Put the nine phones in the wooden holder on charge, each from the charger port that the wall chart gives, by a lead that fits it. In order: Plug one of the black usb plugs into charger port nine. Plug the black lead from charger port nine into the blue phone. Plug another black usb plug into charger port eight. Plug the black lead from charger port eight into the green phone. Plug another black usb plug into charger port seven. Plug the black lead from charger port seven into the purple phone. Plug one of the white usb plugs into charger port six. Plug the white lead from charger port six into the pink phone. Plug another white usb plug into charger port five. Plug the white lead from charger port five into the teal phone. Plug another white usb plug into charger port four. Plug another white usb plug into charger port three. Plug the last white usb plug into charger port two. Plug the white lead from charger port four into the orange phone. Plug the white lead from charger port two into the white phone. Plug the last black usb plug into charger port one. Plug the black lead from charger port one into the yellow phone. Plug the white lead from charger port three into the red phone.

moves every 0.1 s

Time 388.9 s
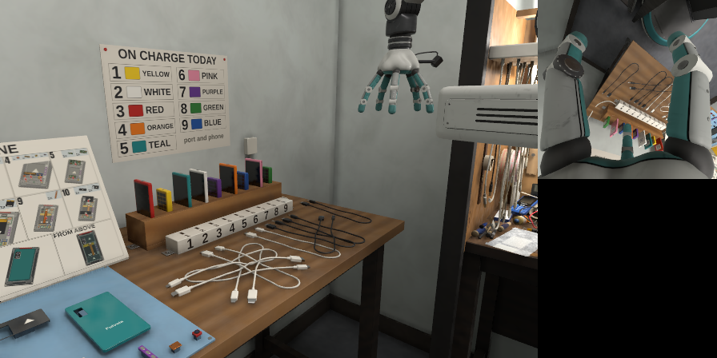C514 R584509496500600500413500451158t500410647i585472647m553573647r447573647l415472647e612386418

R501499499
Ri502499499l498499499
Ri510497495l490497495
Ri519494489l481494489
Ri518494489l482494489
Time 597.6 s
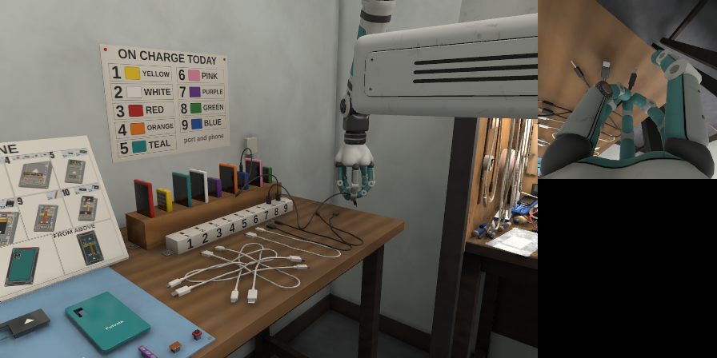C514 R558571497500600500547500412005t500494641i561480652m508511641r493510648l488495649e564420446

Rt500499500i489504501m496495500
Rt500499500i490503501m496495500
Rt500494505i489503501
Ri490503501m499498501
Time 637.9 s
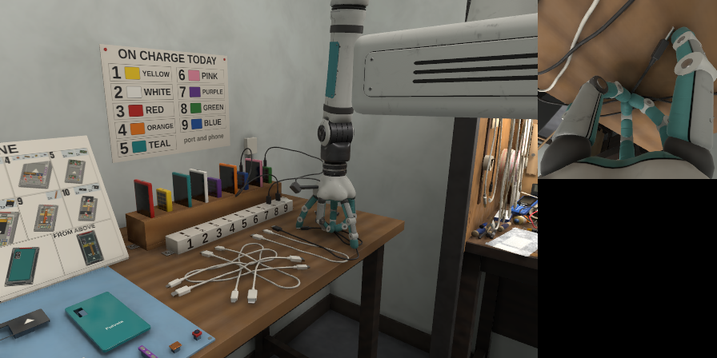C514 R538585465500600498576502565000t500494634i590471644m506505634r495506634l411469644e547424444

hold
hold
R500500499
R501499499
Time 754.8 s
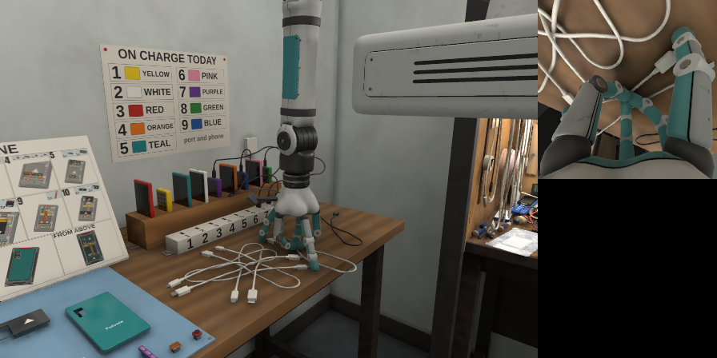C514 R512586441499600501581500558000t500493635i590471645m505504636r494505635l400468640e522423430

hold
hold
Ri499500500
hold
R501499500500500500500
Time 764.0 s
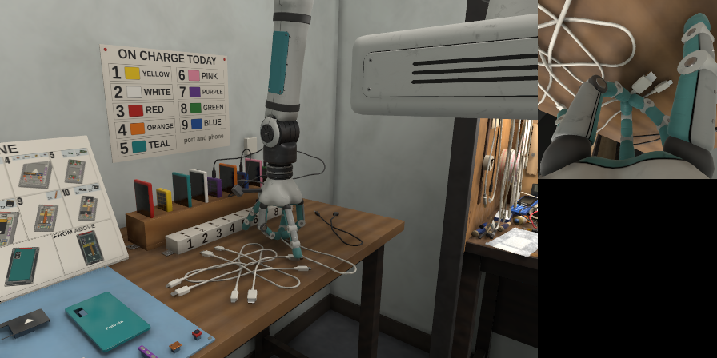C514 R504581449500600500582500557000t500493634i601467639m506505634r495505634l395466636e521422428

R501465500t500509492i494502504m493493493r507493492l506502504
R501467500
R501479500i496501503r507493493l506502504
Ri496501502l507502504
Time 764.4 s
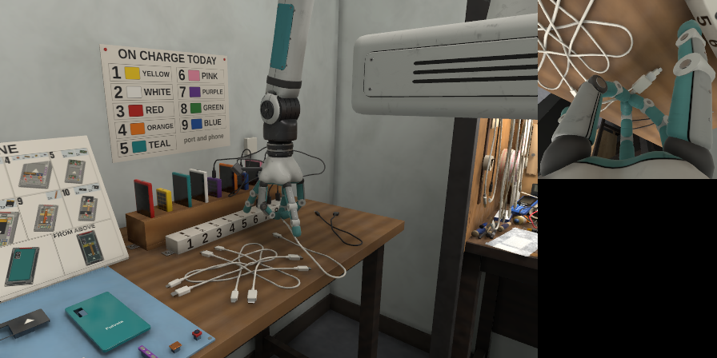C514 R504570449500600501582500557000t500493634i596469642m506505634r495505634l401468640e525411424

Ri498501501l507502504
Ri500500499
Ri499500500l505502502
Ri497501501l504501502
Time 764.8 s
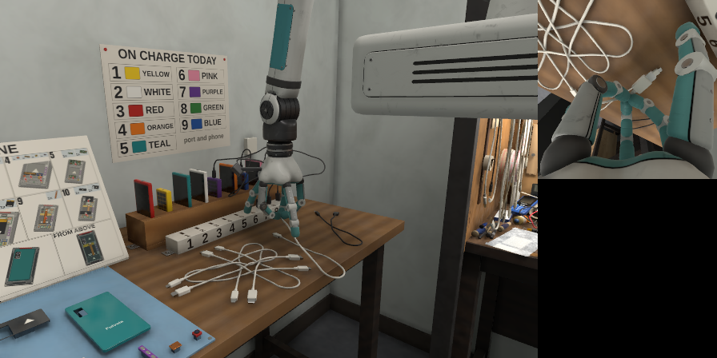C514 R504571449500600500582500557000t500493634i594469643m506505634r495505634l408470644e525411424

Ri495501502l504501502
hold
Ri497501501
hold
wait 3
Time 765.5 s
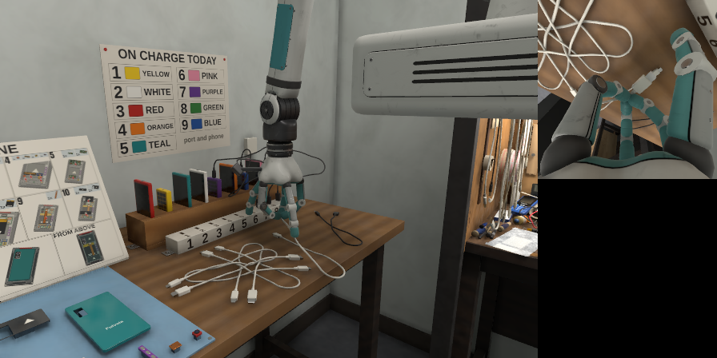C514 R504571449500600500582500557000t500493634i589471645m506505634r495505634l411471645e525411424

hold
hold
hold
hold
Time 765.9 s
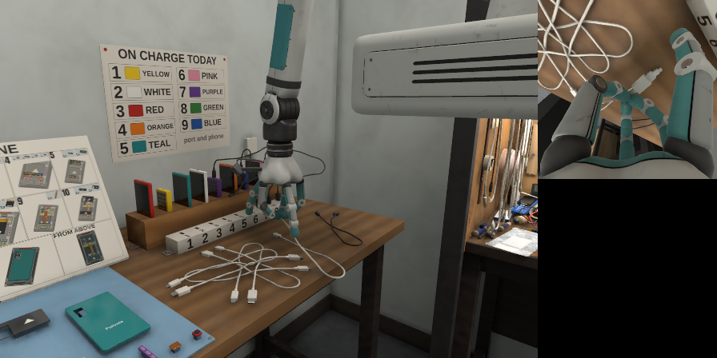C514 R504571449500600500582500557000t500493634i589471645m506505634r495505634l411471645e525411424

hold
hold
hold
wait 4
Ri495502501r499504504l501501500
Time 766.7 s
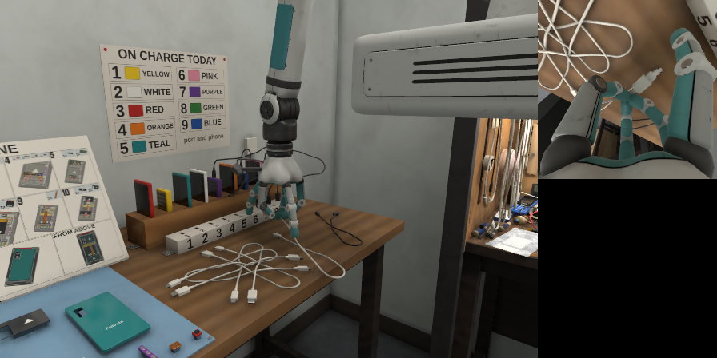C514 R504571449500600500582500557000t500493634i589471645m506505634r495505635l411471645e525411424

Rr494511507l513505505
Ri495502501r494511507l515505505
Ri495502501r494511507l515505505
Rr495507505l515505504
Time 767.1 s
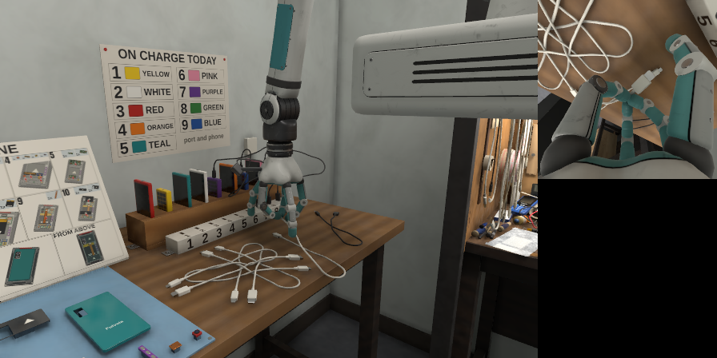C514 R504571449500600500582500557007t500493634i582474646m505505634r488516643l426476650e525411424

Rr496505504l516505503
Rr497504503l516505502
Rl515505501
Rl513504501
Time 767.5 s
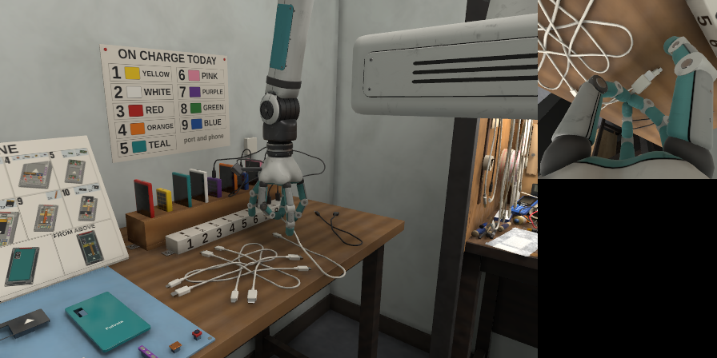C514 R504571449500600500582500557011t500493634i580474647m505506634r485521646l444482653e525411424

Rl511504501
Rl510503501
Rl510503500
Rr504495501l511503500
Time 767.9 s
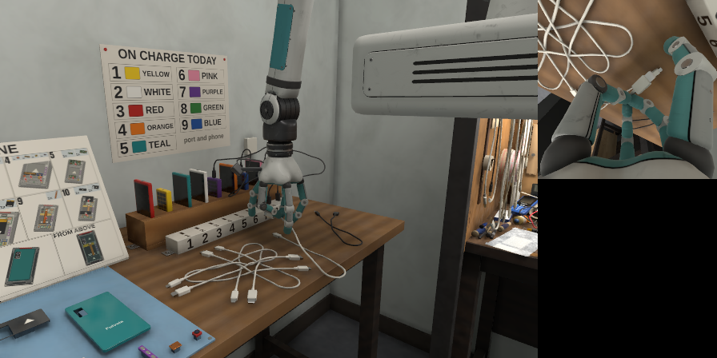C514 R504571449500600500582500557009t500496632i580474647m505506634r485521646l456486654e525411424

Rl511504500
Rr504495500l510503499
Rr504495500l511504499
Rr504495500l511504498
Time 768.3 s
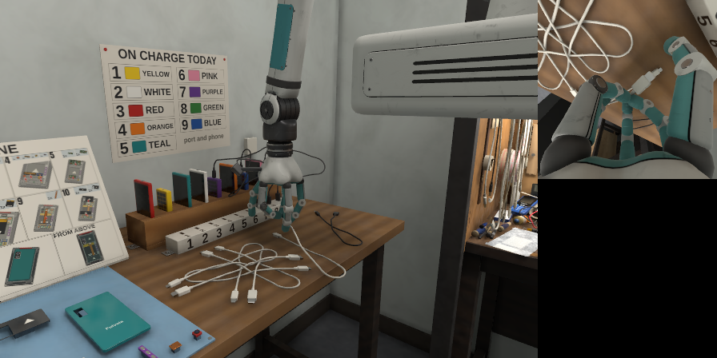C514 R504571449500600500582500557006t500494633i580474647m505506634r489515647l468490653e525411424

Rr504495500l510503498
Rr504495499l511503498
Rr503495499l510503498
Rl510503498
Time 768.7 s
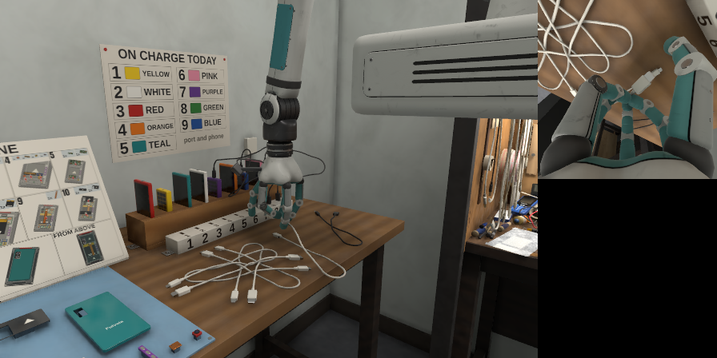C514 R504571449500600500582500557000t500495632i580474647m505506634r493510647l480493651e525411424

Rl510504497
Rl511504496
Rl509503496
hold
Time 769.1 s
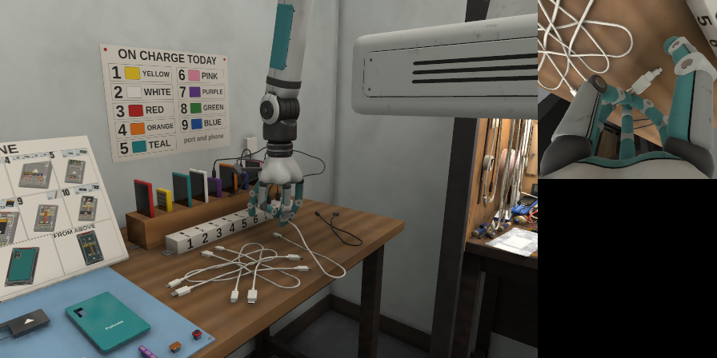C514 R504571449500600500582500557000t500496632i580474647m505506634r494509647l488496648e525411424

hold
Rt500505499i495501500m505508505
Rt500503504i485505503m507509506
Ri485505503m508510508
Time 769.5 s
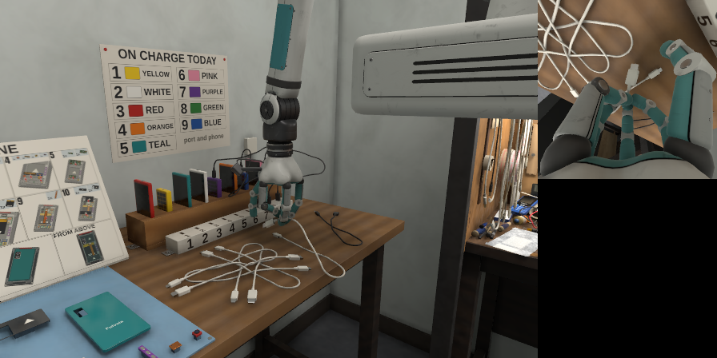C514 R504571449500600500582500557002t500499633i572477648m509512638r494509647l490496647e525411424

Rt500498507i491503503m501501503
Rt500494508i492502503m496495500
Rt500490510i492502503m496495500
Rt500493507i491503502m496495500
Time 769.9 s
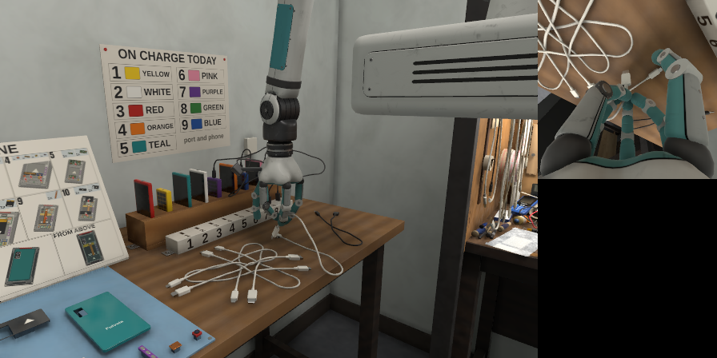C514 R504571449500600500582500557003t500496640i562480652m508510641r493510647l489495648e525411424

Rt500496503i490503502m496495499
Rt500497502i489504501m496495500
Ri489504501
Rt500494504i489504501m499498501
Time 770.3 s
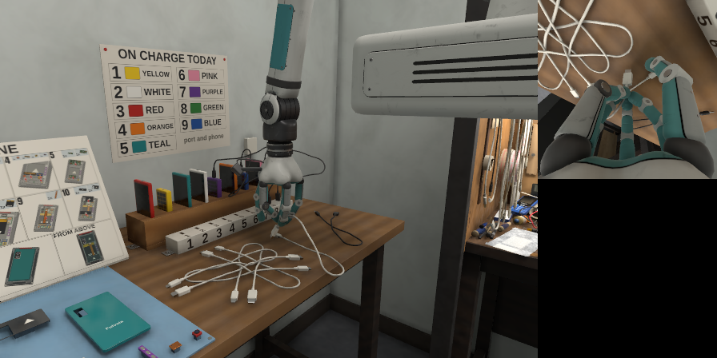C514 R504571449500600500582500557002t500493642i550484653m505507642r493509648l488495648e525411424

Rt500494504i489503500m500501502
Rt500495504i489503500m500502503
Ri489503499m501502503
Ri489504499m501502503
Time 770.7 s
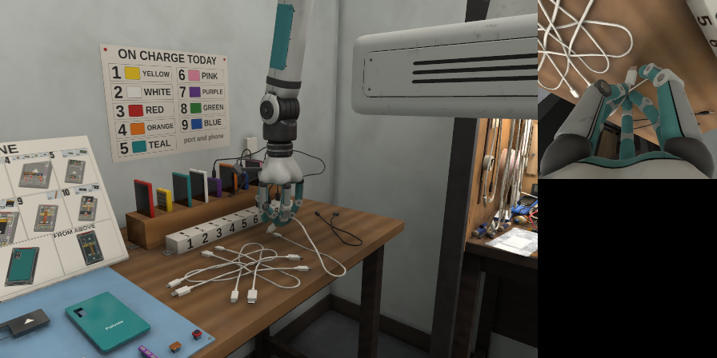C514 R504571449500600500582500557006t500489646i538487653m507508645r493510648l488495648e525411424

Ri493503499m501502502
Ri485505496
Ri490503499
Ri491503499
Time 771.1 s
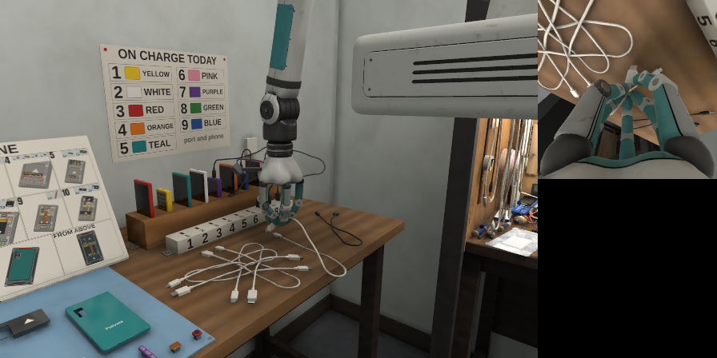C514 R504571449500600500582500557008t500489646i525492651m508509647r493510647l488495648e525411424

Ri492503499
Ri490503497
Ri489503497
Ri490503497
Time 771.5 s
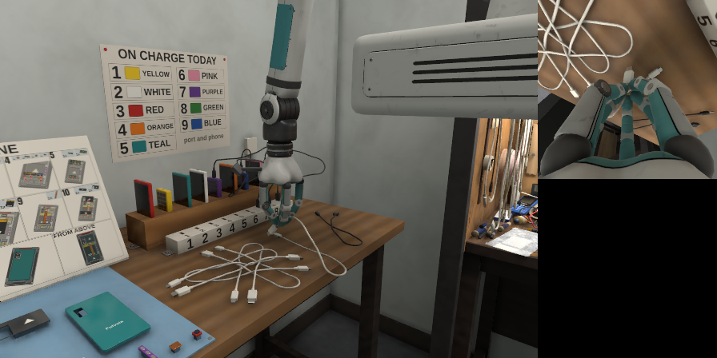C514 R504571449500600500582500557008t500489646i515495649m508509647r493510647l488495648e525411424

hold
Ri495502498
hold
hold
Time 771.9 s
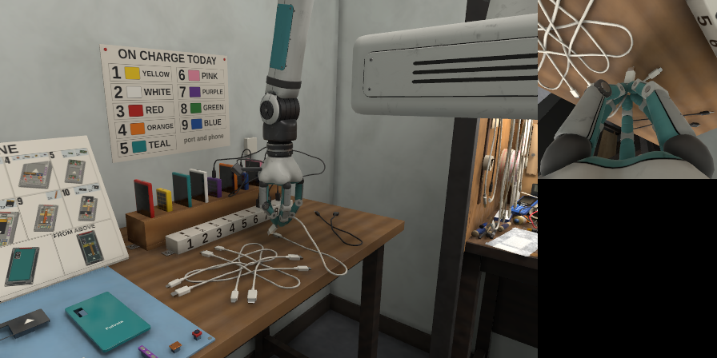C514 R504571449500600500582500557008t500489646i512496648m508510647r493510647l488495648e525411424

Ri498501499
hold
hold
Rt500501500i500500499r500500499l502502498
Rt500520488i487504492m492489492r508489492l513505492
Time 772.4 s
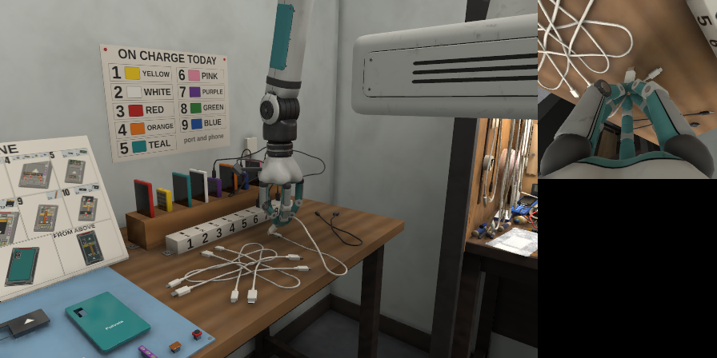C514 R504571449500600500582500557008t500489646i512496648m508510647r493510647l488495648e525411424

hold
Ri487504492m492489492r508489492l513504492
Ri487503492m493489492l513503492
hold
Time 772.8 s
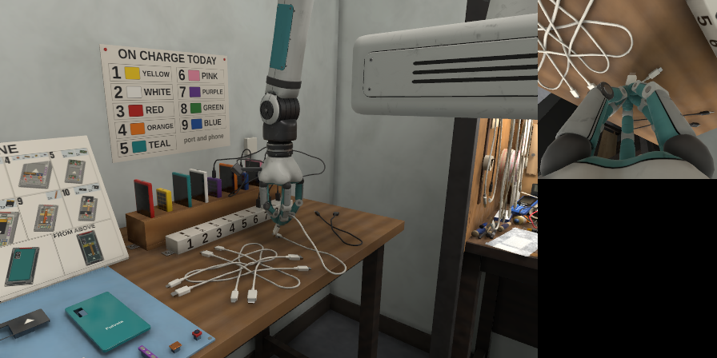C514 R504571449500600500582500557002t500494644i510498646m505508645r494509646l490497647e525411424

Rr508488492l513504492
Ri487503492
hold
hold
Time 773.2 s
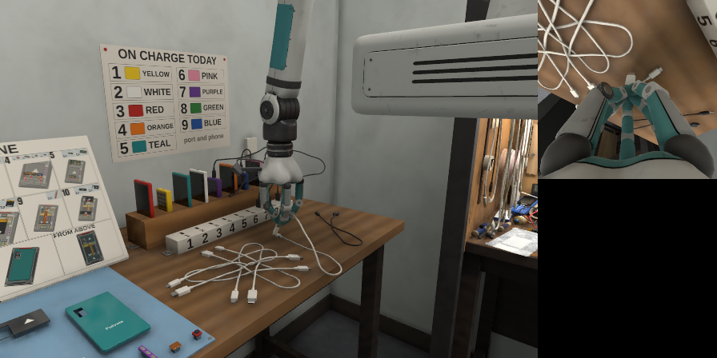C514 R504571449500600500582500557002t500494644i510498646m505508645r494509646l490498647e525411424

hold
Ri506497500
hold
Ri506497500
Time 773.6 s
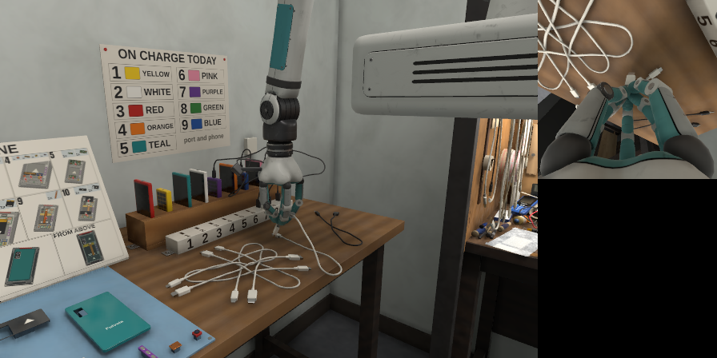C514 R504571449500600500582500557001t500494644i515496646m506507645r494509646l490498647e525411424

Ri506497500m492489491
Ri506498500
Ri506498500m492490491
Ri506498499m492490491
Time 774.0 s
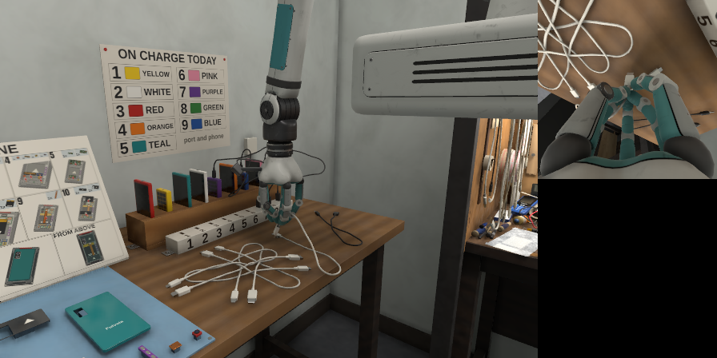C514 R504571449500600500582500557000t500494644i521493646m505505643r494509646l490498646e525411424

Ri506498499
Ri506498499m492490491
Ri508497501m492490491
Ri509497501l514503492
